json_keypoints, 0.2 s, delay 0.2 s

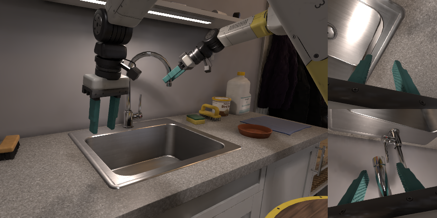R 889 -113 410, 64 41 -65, -54 84 0, 60. L 645 291 306, 20 5 -98, -24 97 0, 44. Camera 83 489 484, 79 -57 -21, -58 -82 3
{"right": {"points": [812.2, -162.2, 487.7, 910.6, -146.4, 409.9, 867.3, -79.4, 409.6]}, "left": {"points": [620.8, 285.2, 423.2, 637.5, 322.3, 305.8, 652.8, 259.7, 305.9]}}

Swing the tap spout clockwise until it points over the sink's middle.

{"right": {"points": [814.2, -161.3, 485.7, 902.6, -128.1, 409.0, 881.0, -94.7, 408.9]}, "left": {"points": [620.5, 285.4, 423.3, 637.1, 322.5, 305.9, 652.4, 259.8, 306.0]}}
